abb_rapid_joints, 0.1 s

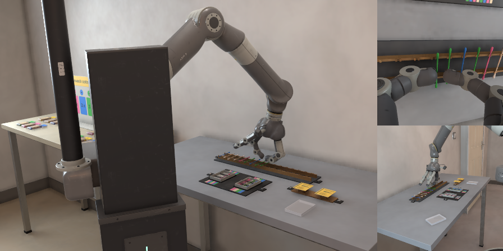R joints 69 48 -8 89 10 59 -137, 277 -555 45, 21 12 -97, 85 46 24, 7, tips 0 -16 158, 30 123 159, 0 14 160, -30 123 159. Torso joints 755. Base. Camera -1118 135 580, 93 -26 -24, -28 -96 -5
MoveAbsJ [69.3,47.8,-7.8,89.1,9.7,58.6,-136.6], vmax, fine, tool0;
g_MoveTo 7.4;
Set_thumb [0.0,-16.3,157.5];
Set_index [30.3,122.6,158.9];
Set_middle [0.0,14.4,159.9];
Set_ring [-30.3,123.0,158.6];
Set_torso [754.7];
Set_base [0.0,0.0,0.0];

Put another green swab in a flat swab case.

MoveAbsJ [69.6,49.2,-7.6,87.6,11.1,58.6,-137.5], vmax, fine, tool0;
g_MoveTo 6.9;
Set_thumb [0.0,-15.8,157.5];
Set_index [30.3,125.8,155.8];
Set_middle [0.0,14.9,159.4];
Set_ring [-30.3,124.4,157.6];
Set_base [0.1,0.0,0.0];
